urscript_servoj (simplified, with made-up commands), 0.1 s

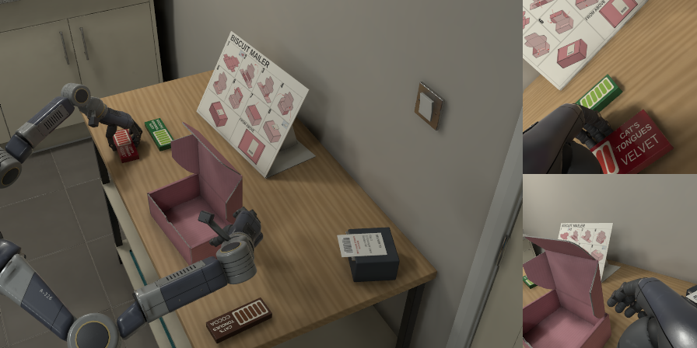R joints 50 69 -66 57 117 -69 -19, 604 -216 1021, -17 70 -70, 90 40 18, 72, tips 15 3 124, 21 91 125, 4 90 125, -13 91 122, -28 92 108. L joints 56 35 -31 74 36 -73 -31, 533 441 835, 0 0 -100, -100 9 0, 50, tips 16 -14 124, 21 -79 125, 4 -79 125, -12 -79 122, -27 -76 109. Torso joints 585. Base. Camera 216 -1198 2092, 33 68 -65, 90 -44 0
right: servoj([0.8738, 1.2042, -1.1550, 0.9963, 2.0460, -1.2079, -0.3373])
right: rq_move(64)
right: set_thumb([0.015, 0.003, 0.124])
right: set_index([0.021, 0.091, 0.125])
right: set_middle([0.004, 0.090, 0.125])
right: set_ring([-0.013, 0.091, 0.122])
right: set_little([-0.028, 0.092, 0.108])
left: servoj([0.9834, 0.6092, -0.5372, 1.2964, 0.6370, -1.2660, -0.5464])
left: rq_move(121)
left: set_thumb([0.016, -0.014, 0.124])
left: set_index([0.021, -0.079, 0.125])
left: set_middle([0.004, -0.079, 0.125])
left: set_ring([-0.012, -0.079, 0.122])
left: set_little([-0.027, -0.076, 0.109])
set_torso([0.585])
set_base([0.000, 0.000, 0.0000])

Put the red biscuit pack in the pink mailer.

right: rq_move(63)
right: set_index([0.021, 0.090, 0.125])
left: servoj([0.9818, 0.6070, -0.5364, 1.3280, 0.6284, -1.2827, -0.5247])
left: rq_move(160)
left: set_thumb([0.016, -0.032, 0.121])
left: set_index([0.021, -0.068, 0.123])
left: set_middle([0.005, -0.072, 0.124])
left: set_ring([-0.012, -0.076, 0.121])
left: set_little([-0.027, -0.075, 0.109])
